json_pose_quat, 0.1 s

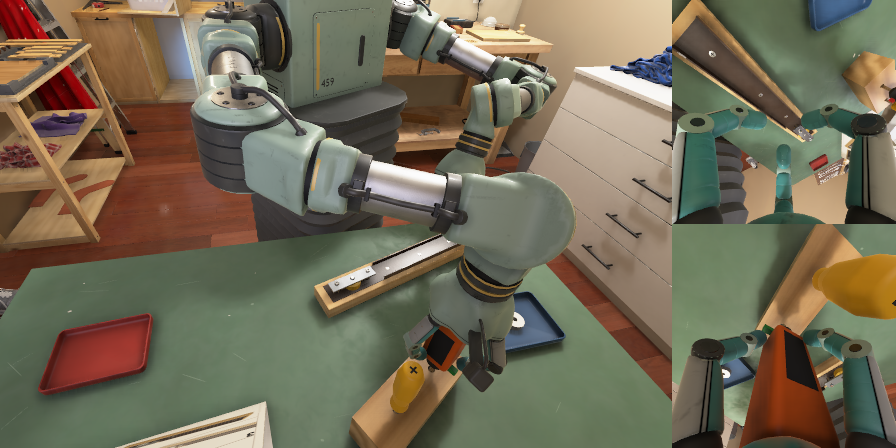R 611 -235 141, -3 0 -100, -99 -11 3, 49, tips 0 -31 145, 28 17 146, -31 15 146. L 441 -17 132, 9 -41 -91, 94 -25 21, 42, tips 0 29 133, 25 -14 133, -25 -15 133. Base. Camera 677 -505 558, -56 50 -66, 64 77 4
{"right": {"position": [0.611, -0.235, 0.141], "rotation": [0.011, 0.744, -0.668, -0.013], "gripper": 0.049, "thumb": [0.000, -0.031, 0.145], "index": [0.028, 0.017, 0.146], "middle": [-0.031, 0.015, 0.146]}, "left": {"position": [0.441, -0.017, 0.132], "rotation": [0.196, 0.787, 0.578, -0.087], "gripper": 0.042, "thumb": [0.000, 0.029, 0.133], "index": [0.025, -0.014, 0.133], "middle": [-0.025, -0.015, 0.133]}, "base": [0.000, 0.000, 0.000]}

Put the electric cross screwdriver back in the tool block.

{"right": {"gripper": 0.067, "thumb": [0.000, -0.040, 0.146], "index": [0.036, 0.021, 0.146], "middle": [-0.037, 0.021, 0.146]}, "left": {"position": [0.440, -0.017, 0.132]}}
